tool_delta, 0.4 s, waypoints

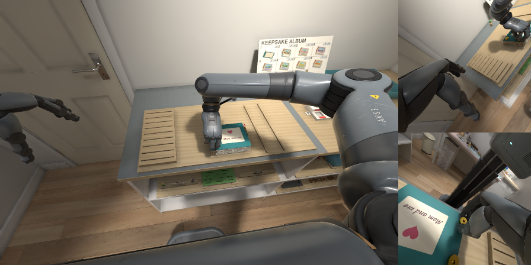R 59 498 339, -1 100 -1, 1 -1 -100, 15, tips 16 30 123, 25 62 124, 6 61 125, -13 41 58. L -336 267 203, 0 100 0, -21 0 -98, 96, tips 17 13 122, 29 -106 123, 6 -107 125, -18 -107 121. Base. Head -8 52. Camera 574, 0 79 62, 100 0 0

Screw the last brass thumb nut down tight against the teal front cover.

R499501500500500599486t502508498i500496499m500495498r500502499 L500500500t500500500i500500500m500500500r500500500
